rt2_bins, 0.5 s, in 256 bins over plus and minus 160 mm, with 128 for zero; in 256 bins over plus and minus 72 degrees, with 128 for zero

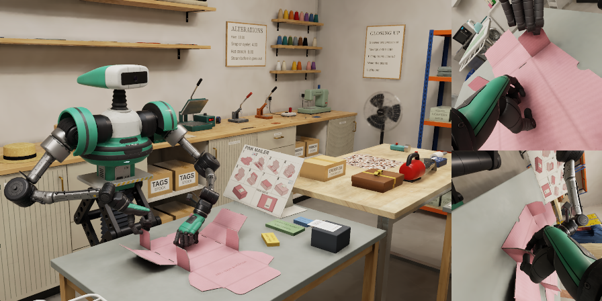R 333 -104 54, 42 5 -91, 1 100 6, 0, tips 18 36 106, 19 50 108, 7 43 69, -10 40 61, -21 39 55. L 442 13 -4, 1 0 -100, 1 100 0, 17, tips 16 -24 104, 18 -68 105, 7 -44 73, -10 -41 65, -21 -39 59. Base. Camera 1655 -1031 726, -68 70 -21, 72 70 1

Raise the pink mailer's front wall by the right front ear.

0 153 128 137 128 155 130 255 128 128 128 127 128 127 128 129 123 128 129 126 127 129 125 128 128 128 128 128 128 199 128 128 128 128 128 128 128 128 128 128 128 128 128 128 128 128 128 128
